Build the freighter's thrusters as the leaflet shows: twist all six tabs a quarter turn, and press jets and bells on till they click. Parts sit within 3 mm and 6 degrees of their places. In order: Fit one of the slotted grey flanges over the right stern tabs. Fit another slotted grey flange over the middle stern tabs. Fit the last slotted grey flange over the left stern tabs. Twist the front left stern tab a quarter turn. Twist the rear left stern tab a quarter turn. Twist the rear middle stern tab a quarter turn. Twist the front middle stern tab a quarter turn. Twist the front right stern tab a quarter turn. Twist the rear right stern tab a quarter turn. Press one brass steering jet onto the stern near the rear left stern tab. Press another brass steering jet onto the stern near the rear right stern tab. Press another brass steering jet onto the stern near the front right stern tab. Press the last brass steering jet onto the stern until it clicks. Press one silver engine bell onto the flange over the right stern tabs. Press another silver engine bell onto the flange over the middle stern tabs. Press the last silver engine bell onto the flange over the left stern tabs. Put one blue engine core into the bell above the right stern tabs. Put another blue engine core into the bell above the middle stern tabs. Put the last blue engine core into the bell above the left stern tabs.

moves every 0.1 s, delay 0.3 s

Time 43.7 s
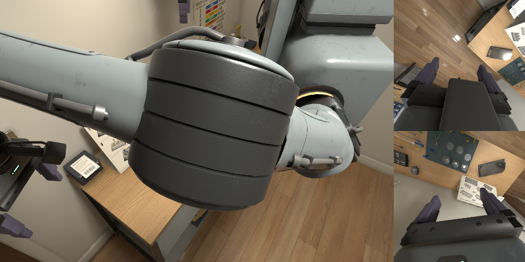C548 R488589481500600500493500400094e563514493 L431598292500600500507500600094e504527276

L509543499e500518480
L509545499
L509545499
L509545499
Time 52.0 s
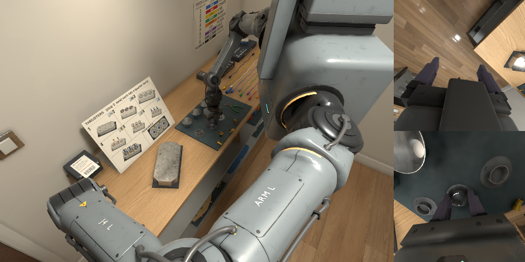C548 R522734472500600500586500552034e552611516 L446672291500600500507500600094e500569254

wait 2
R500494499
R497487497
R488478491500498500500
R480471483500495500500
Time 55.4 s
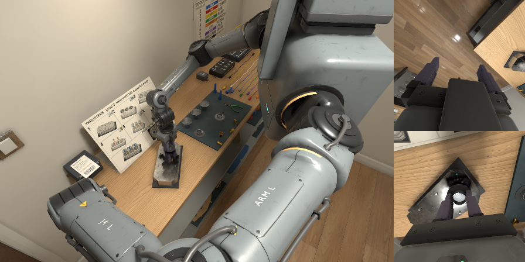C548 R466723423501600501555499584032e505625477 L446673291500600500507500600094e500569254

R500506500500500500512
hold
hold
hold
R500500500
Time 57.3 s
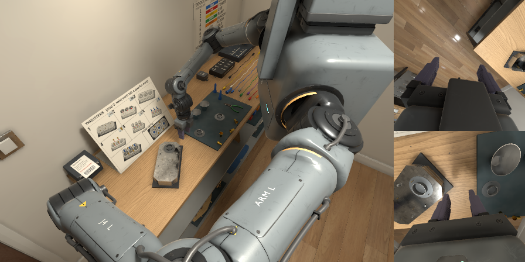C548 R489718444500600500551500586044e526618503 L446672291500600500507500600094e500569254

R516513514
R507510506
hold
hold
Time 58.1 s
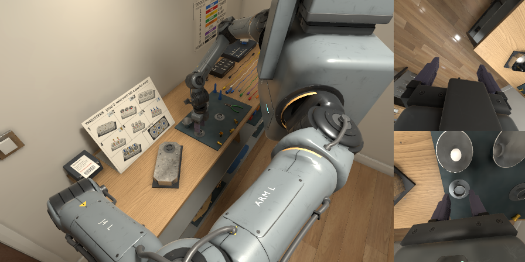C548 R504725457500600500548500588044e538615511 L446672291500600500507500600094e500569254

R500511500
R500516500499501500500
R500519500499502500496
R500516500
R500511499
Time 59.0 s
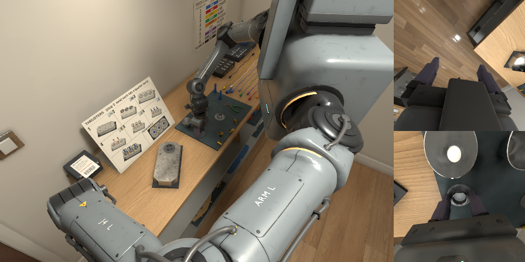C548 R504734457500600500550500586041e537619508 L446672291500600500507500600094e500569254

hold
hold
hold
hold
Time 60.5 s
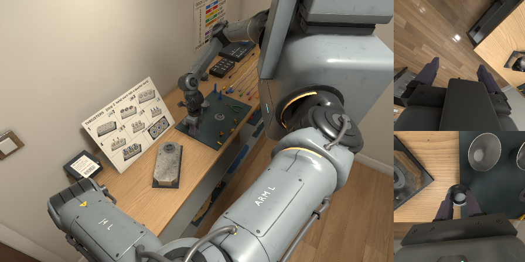C548 R496719445500600500540500592032e528617504 L446673291500600500507500600094e500569254

R463499451500487500500
R465501453500487500500e462497451
R470504459500489500500e466490456
R476506468500491501500
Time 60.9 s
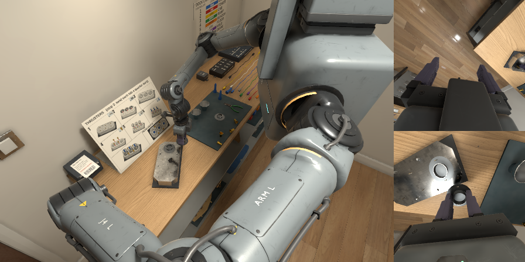C548 R480715425500600500521500598032e511622487 L446672291500600500507500600094e500569254

R486508481
R494508492500498500500
hold
R500501500
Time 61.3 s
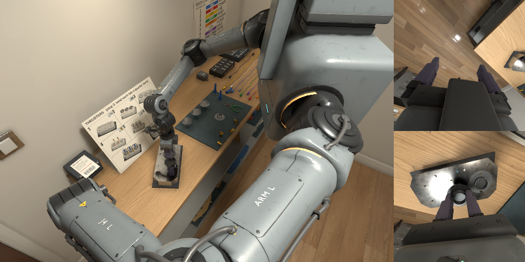C548 R467717406500600500503500600032e497621466 L446672291500600500507500600094e500569254

hold
hold
R501504500
R502508501499501500500
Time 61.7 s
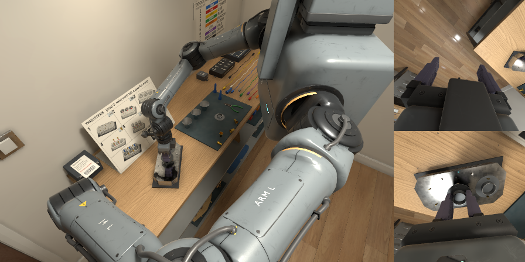C548 R466719405500600500502500600032e496621465 L446672291500600500507500600094e500569254

R502509500
R501507501
R499504500
R499504500
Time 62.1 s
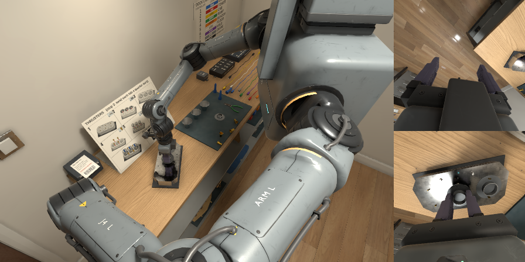C548 R466721405500600499503501600032e497622465 L446672291500600500507500600094e500569254

R498504500
R498505500
hold
hold
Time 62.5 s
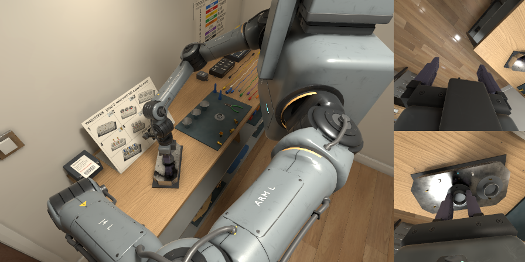C548 R466722405500600499503501600032e497623464 L446673291500600500507500600094e500569254

hold
hold
hold
R500499499
hold
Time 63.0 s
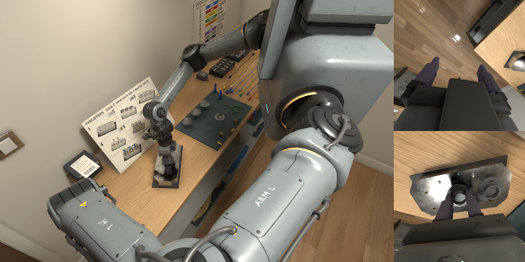C548 R466723405500600499503501600032e497623464 L446672291500600500507500600094e500569254

hold
R500502499
R501505499500500500512
R501505499
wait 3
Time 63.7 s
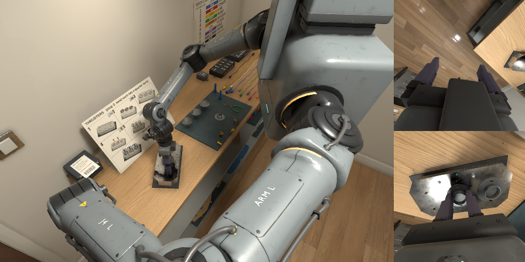C548 R466724405500600500503500600032e497624464 L446672291500600500507500600094e500569254

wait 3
R500501501
hold
hold
R500495501
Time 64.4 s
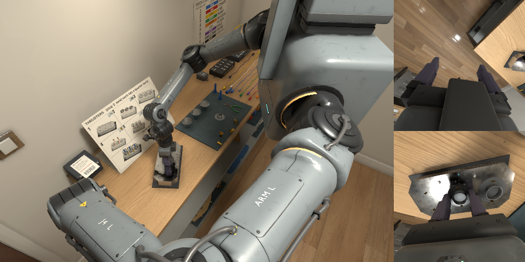C548 R466725405500600499503501600044e498624463 L446672291500600500507500600094e500569254

R502489503
R508484510
R516483520
R526486533
R534490542
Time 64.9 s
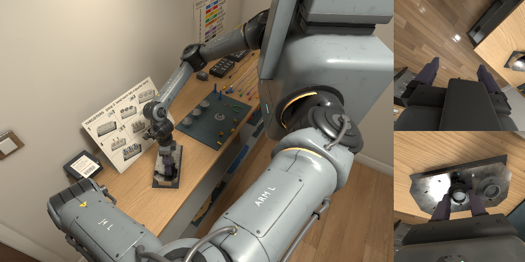C548 R467722406500600499503501600044e498622467 L446672291500600500507500600094e500569254

R539494546
R539495546500501499500
R539497547
R539499547
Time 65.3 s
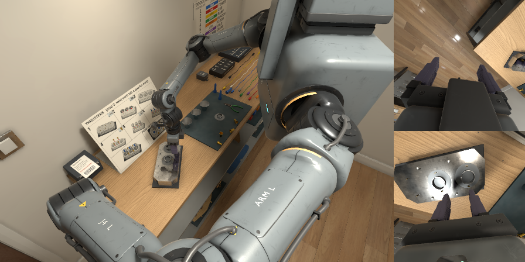C548 R479716421500600499503501600044e508619487 L446672291500600500507500600094e500569254

R539500547
R539500547500501500500
R539500547
R539502547
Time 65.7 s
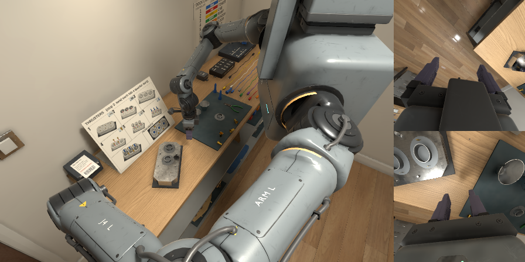C548 R496715442500600500504500600044e525613505 L446672291500600500507500600094e500569254

R539505547
R538507547
R538509546
R537511545500501500500
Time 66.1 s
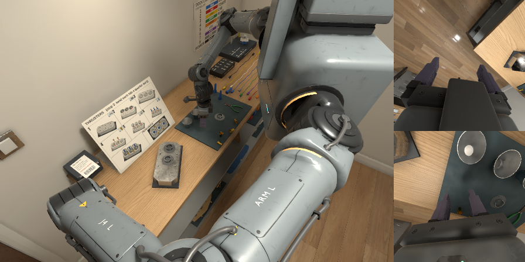C548 R513715463500600500505500600044e547602518 L446672291500600500507500600094e500569254

R532513539
R525515531
R515513518
R507510508
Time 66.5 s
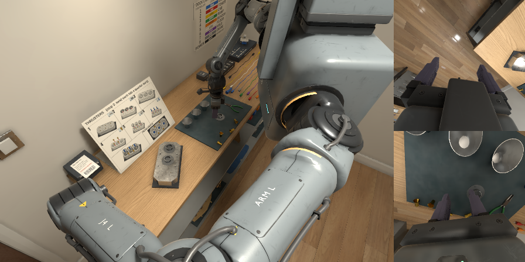C548 R529720483501600500506500600044e562593522 L446672291500600500507500600094e500569254

hold
hold
R500500500
hold
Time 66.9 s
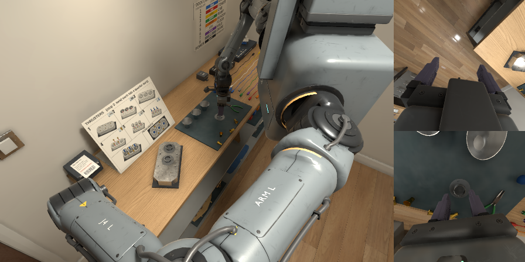C548 R534725490500600500506500600044e563592522 L446672291500600500507500600094e500569254

R500501500
R499505500500501501500
R499510500500502501500
R500516500500502500500
R500519500500502500496
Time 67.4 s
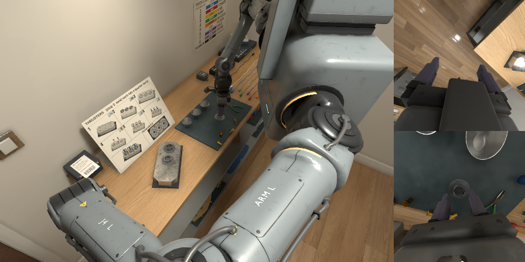C548 R534726490500600500507500600044e563593522 L446672291500600500507500600094e500569254

R500516500e490511497
R500510500
R499505500
hold
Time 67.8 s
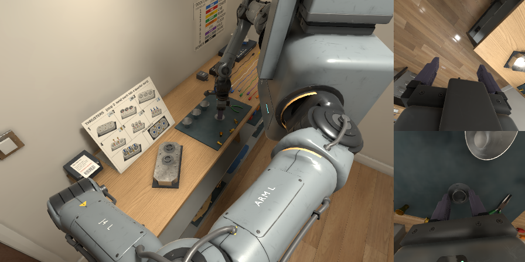C548 R534733490500600500509500600044e559598521 L446672291500600500507500600094e500569254

hold
R499499500500500500460
hold
hold
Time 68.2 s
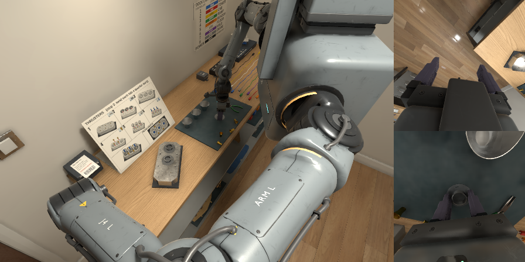C548 R534734490500600500509500600040e558599521 L446672291500600500507500600094e500569254

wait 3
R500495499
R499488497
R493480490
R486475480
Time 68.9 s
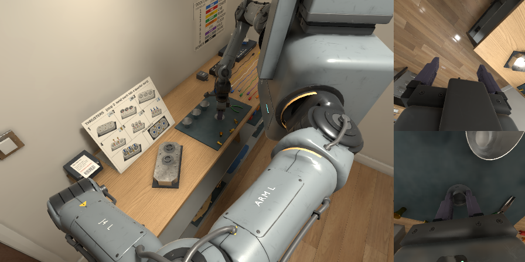C548 R534734490500600500509500600032e559598521 L446672291500600500507500600094e500569254

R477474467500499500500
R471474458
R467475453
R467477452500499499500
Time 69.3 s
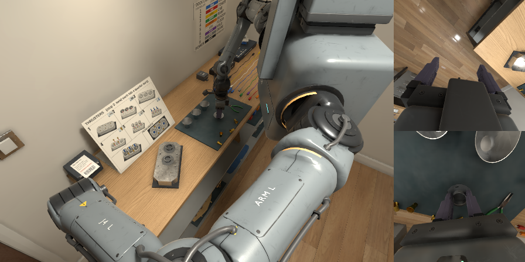C548 R530725484499600500509500600033e558596522 L446672291500600500507500600094e500569254

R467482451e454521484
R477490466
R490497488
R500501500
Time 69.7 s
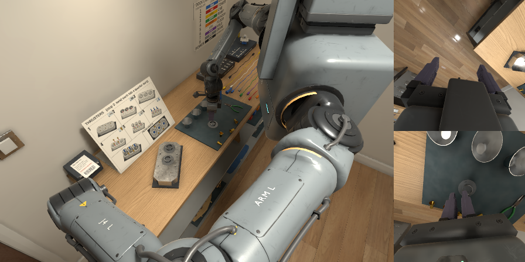C548 R518715466499600500508500600008e549601519 L446672291500600500507500600094e500569254

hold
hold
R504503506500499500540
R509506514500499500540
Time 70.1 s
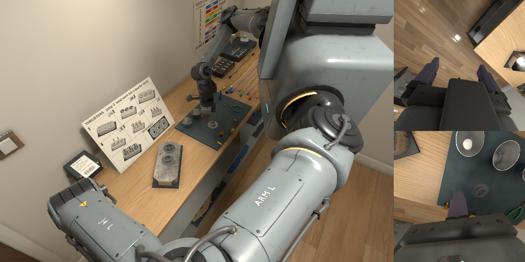C548 R512713457500600500508500600000e540605515 L446673291500600500507500600094e500569254

R517511524500498500540
R522516530500497500540
R522520530500497500528
R517520525500498500500
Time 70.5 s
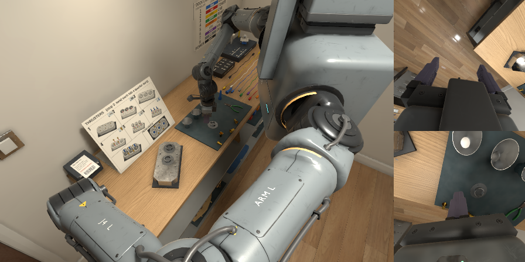C548 R514715461500600500506500600012e545603518 L446672291500600500507500600094e500569254

R511515515
R505510507
R501506502
hold
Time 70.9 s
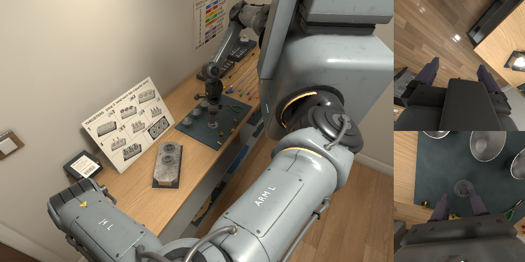C548 R523723473500600500503500600047e552601520 L446672291500600500507500600094e500569254

hold
hold
R500504500500499500500
R500510500500498500500
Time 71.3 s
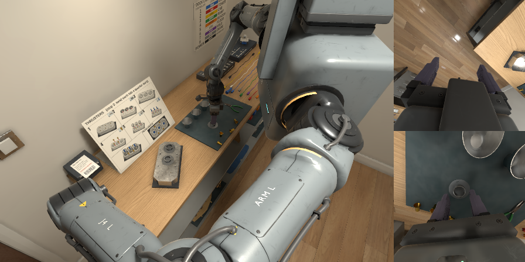C548 R523725474500600500502500600047e552601519 L446672291500600500507500600094e500569254

R500516500500498500500
R500519500500498500494
R501516499
R500510500
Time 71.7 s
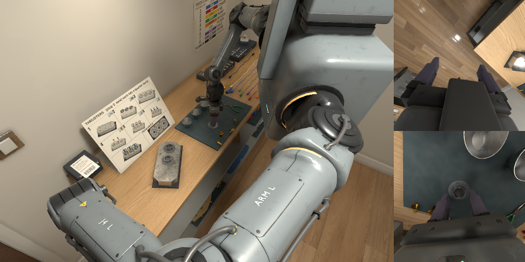C548 R523729474500600500500500600047e551604519 L446672291500600500507500600094e500569254

R500505501
hold
hold
R500499500500500500460
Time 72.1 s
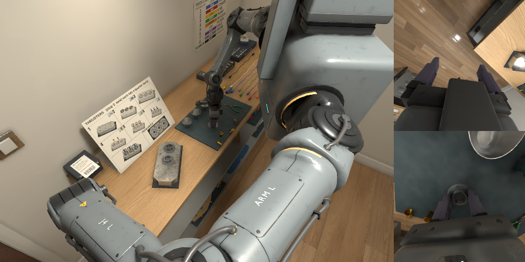C548 R523734474500600500499500600041e549607517 L446672291500600500507500600094e500569254

hold
R500500500
hold
hold
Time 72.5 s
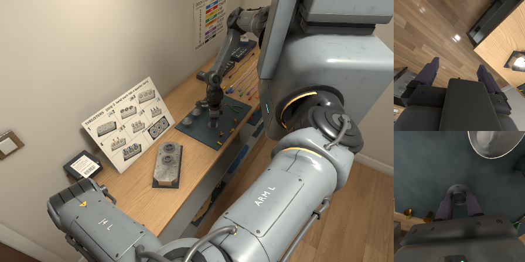C548 R523734474500600500499500600032e549607517 L446672291500600500507500600094e500569254

hold
R499494499
R498488498
R493480491
R488474481
R479472470500501500500
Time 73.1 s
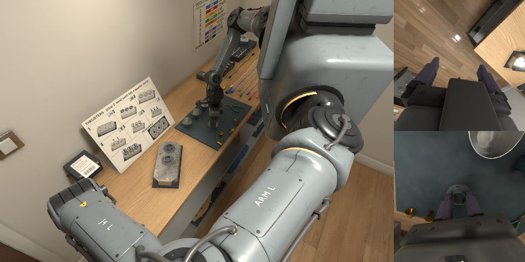C548 R523731473500600500499500600032e550606518 L446672291500600500507500600094e500569254

R473473461e469507490
R469474456
R468476455
R469483454
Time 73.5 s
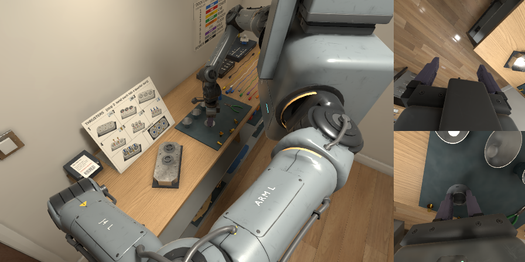C548 R517721464500600500500500600032e547605517 L446673291500600500507500600094e500569254

R467489452500501500500
R466495451
R466498450
R466500449e457511454
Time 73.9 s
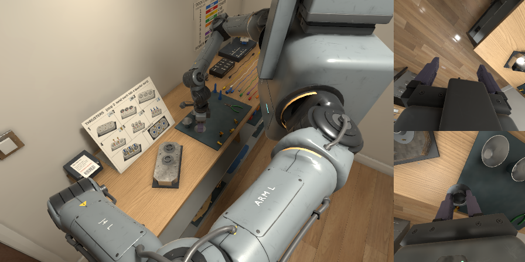C548 R501712441500600500501500600032e524613505 L446672291500600500507500600094e500569254

R466501449e456501451
R465502450500501500500e461499450
R465503451e469502449
R466505451
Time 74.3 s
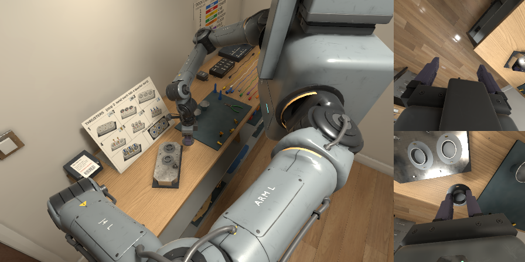C548 R488712421500600500501500600032e510617490 L446672291500600500507500600094e500569254

R467507452
R472509459
R478511468500501501500
R487511481
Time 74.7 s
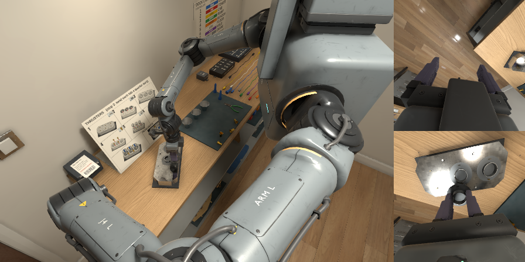C548 R473713399501600500502500600032e496618467 L446672291500600500507500600094e500569254

R494509491
hold
hold
hold
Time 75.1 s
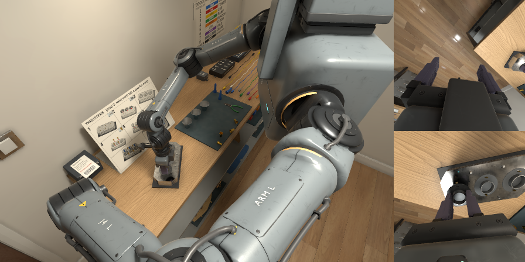C548 R465718387500600500503500600032e492620449 L446672291500600500507500600094e500569254

R501505500500499500500
R502509500
R502509500
R501506501
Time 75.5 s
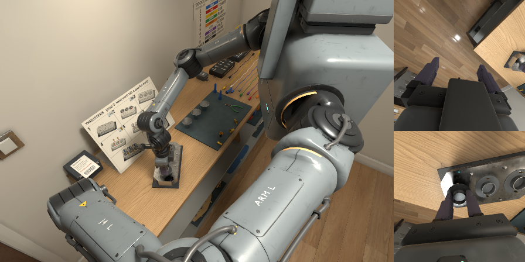C548 R465719387500600500503500600032e492620449 L446672291500600500507500600094e500569254

R499504501
R499504500
R498505501
R498505501
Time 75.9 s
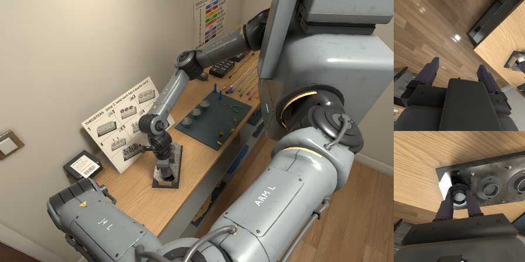C548 R466722387500600500502500600032e493622448 L446672291500600500507500600094e500569254

hold
hold
hold
hold
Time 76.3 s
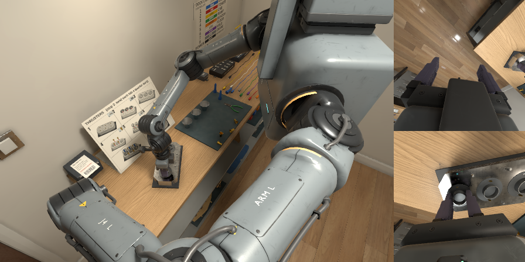C548 R465723387500600499502501600032e493622448 L446673291500600500507500600094e500569254

hold
hold
R500503500
R501506500500500500512
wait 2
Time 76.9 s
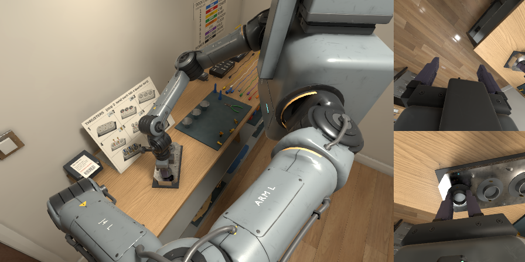C548 R465724387500600500502500600032e493623447 L446672291500600500507500600094e500569254

hold
hold
hold
hold
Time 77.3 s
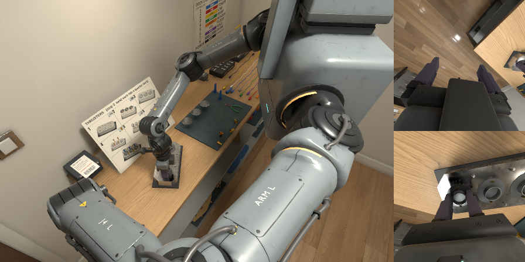C548 R465725387500600500502500600042e493623447 L446672291500600500507500600094e500569254

hold
R500497500
R501492499500501500469
R503489499500506500500
R506489499500512500500
R510493498500519500500
R513497497500524500500
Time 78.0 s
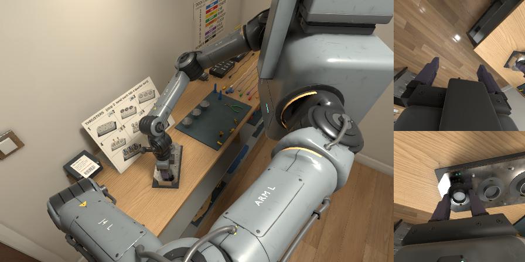C548 R466723387500600500503500600044e493622447 L446672291500600500507500600094e500569254

R514501497500525500500
R512502498500522500500
R509502498500515500500
R504502499500509500500
